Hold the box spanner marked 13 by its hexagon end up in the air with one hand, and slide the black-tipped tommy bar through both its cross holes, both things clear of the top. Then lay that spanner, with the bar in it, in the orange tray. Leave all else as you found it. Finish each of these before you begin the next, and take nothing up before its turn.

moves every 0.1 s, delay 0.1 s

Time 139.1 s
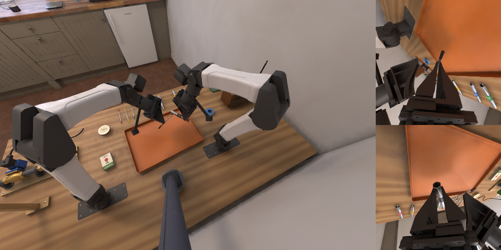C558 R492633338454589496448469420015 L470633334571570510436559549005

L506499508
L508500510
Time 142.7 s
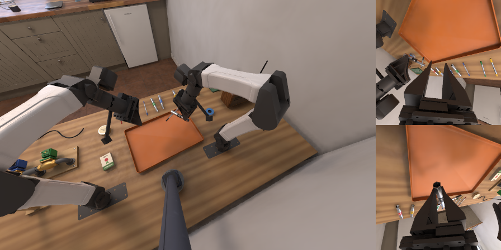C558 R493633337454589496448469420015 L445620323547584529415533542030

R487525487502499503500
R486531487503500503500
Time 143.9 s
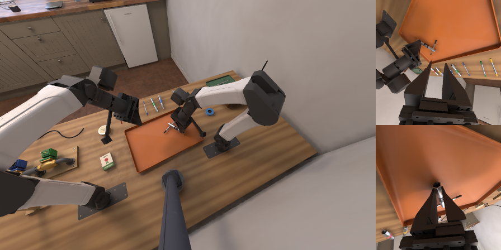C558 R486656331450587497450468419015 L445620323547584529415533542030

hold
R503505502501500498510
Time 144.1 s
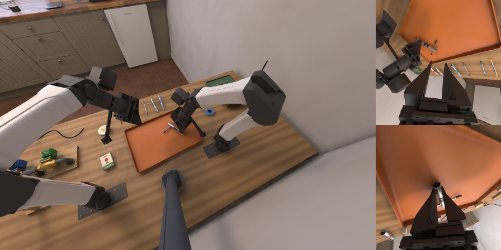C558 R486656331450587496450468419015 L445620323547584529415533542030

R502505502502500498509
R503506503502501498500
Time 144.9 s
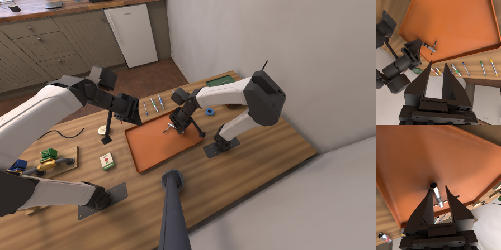C558 R487654331450586496451467420032 L445620323547584529415533542030

R511480505
R511471504504501498504
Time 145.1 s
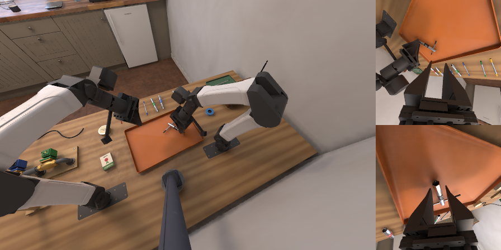C558 R488651331450587497450468419032 L445620323547584529415533542030

R511460503506503497500
R512451502509504497506
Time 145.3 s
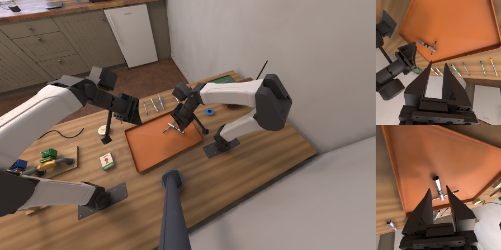C558 R490644332451587500449471419036 L445620323547584529415533542030

R512446502510506496500
R512450501510506496503
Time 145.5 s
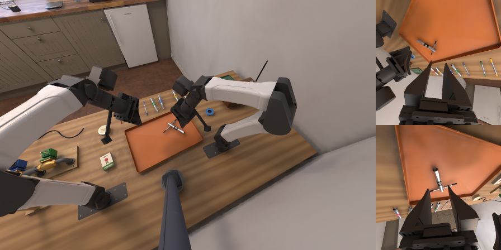C558 R492632332454588509445479419045 L445620323547584529415533542030

R510458501508505497500
R508472501505503498500
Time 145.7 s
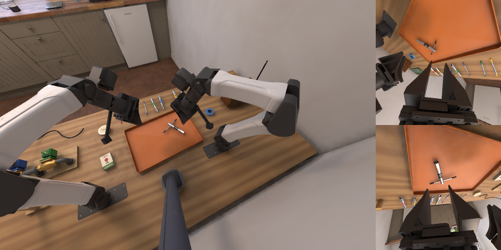C558 R493626333455588514443484420045 L445620323547584529415533542030

R505486500503502499500
hold
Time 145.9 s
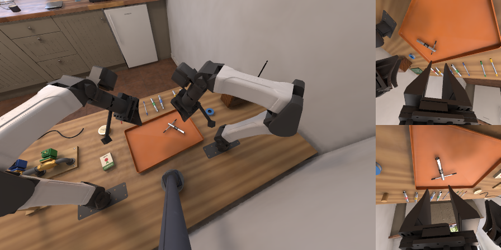C558 R494623333456588516442486420045 L445620323547584529415533542030

R501498500500501500500
hold
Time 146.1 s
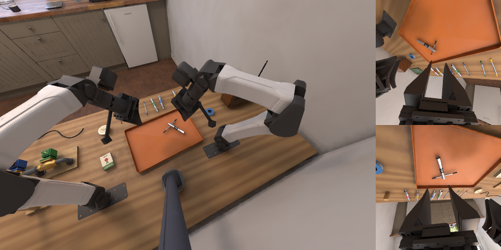C558 R495622333456588517442486420045 L445620323547584529415533542030

hold
hold
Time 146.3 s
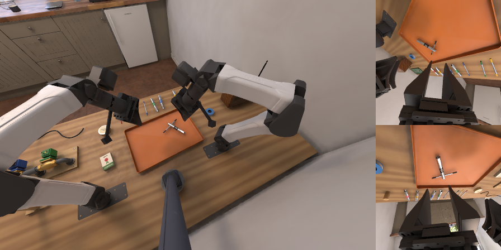C558 R494622333456588517441486420045 L445620323547584529415533542030

hold
hold
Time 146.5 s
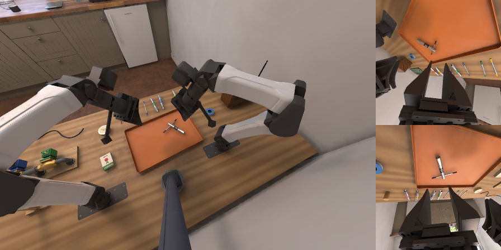C558 R494622333456588517441486420045 L445620323547584529415533542030

hold
hold
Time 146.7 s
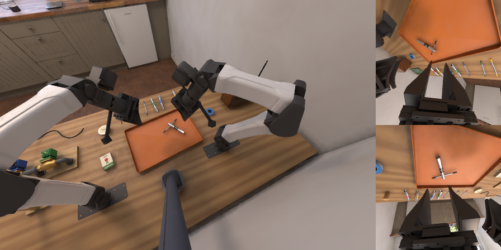C558 R494622333456588517441486420045 L445620323547584529415533542030

hold
hold
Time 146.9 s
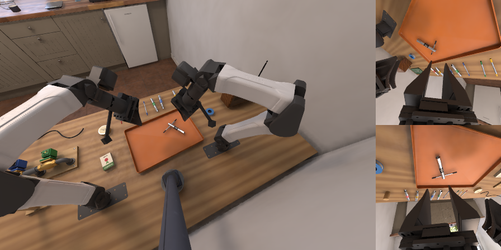C558 R494622333456588517441486420045 L445620323547584529415533542030

done
